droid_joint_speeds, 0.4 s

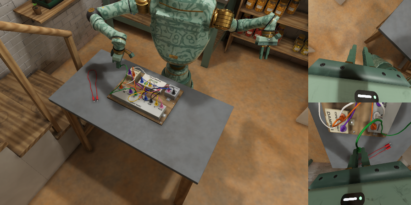R joints 75 62 -75 127 118 -124 7, 377 -290 173, 3 -14 -99, 99 16 0, 11. L joints -45 9 103 138 131 -126 26, 59 533 239, 48 18 -86, 34 -94 0, 20. Torso joints 364. Base. Camera 1250 276 1195, -54 -20 -81, -35 94 0

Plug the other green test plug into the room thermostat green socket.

[-0.22, -0.24, 0.31, -0.18, 0.31, 0.37, -1.25, 1.00, 0.00, 0.00, 0.00, 0.00, 0.00, 0.00, 0.00, 0.82, 0.000, 0.000, 0.000, 0.000]
